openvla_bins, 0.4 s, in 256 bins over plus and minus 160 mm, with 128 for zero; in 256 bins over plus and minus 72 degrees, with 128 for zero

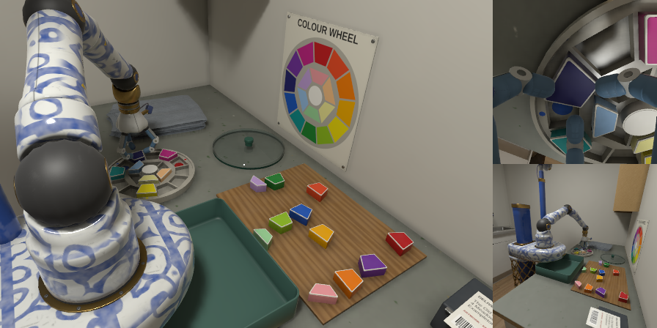R -349 -35 1054, -5 83 56, 63 46 -63, 42, tips 0 -28 133, 24 14 133, -25 15 133. Base. Camera 614, 3 -83 -56

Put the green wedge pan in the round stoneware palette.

181 124 109 128 130 129 85 128 127 128 130 129 128 127 129 128 128 128 128
